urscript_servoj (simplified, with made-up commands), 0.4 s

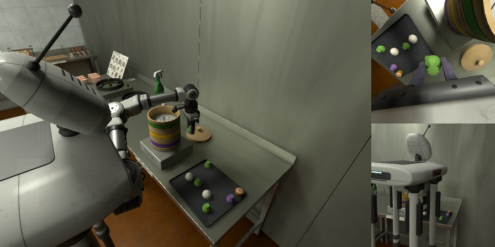R joints -79 110 81 97 69 96 -5, 683 233 266, 1 0 -100, 25 97 0, 40. Torso joints 682. Base. Camera 189 -452 872, 46 69 -56, 83 -56 -1
servoj([-1.3874, 1.9186, 1.4128, 1.6861, 1.2029, 1.6716, -0.0915])
rq_move(163)
set_torso([0.682])
set_base([0.000, 0.000, 0.0000])

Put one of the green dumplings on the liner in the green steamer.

servoj([-1.4244, 1.9824, 1.3541, 1.4575, 1.1717, 1.8107, 0.1265])
